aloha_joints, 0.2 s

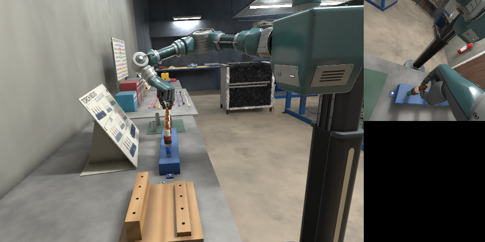R joints 102 53 -116 79 -54 102 44, 471 -301 963, 0 -1 -100, -93 36 0, 2, tips 10 36 123, 17 60 126, 6 45 62, -10 43 56, -22 42 51. Torso joints 701. Base. Camera 471 667 1180, -6 -96 -29, -100 8 -5
[1.775, 0.916, -2.027, 1.372, -0.948, 1.787, 0.767, 0.02, 0.010, 0.036, 0.123, 0.017, 0.060, 0.126, 0.006, 0.045, 0.062, -0.010, 0.043, 0.056, -0.022, 0.042, 0.051, 0.701, 0.000, 0.000, 0.000]

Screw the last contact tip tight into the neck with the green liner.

[1.792, 0.923, -2.020, 1.377, -0.943, 1.797, 0.772, 0.05, 0.011, 0.033, 0.123, 0.017, 0.060, 0.125, 0.006, 0.045, 0.063, -0.011, 0.043, 0.056, -0.022, 0.041, 0.051, 0.702, 0.000, 0.000, 0.000]
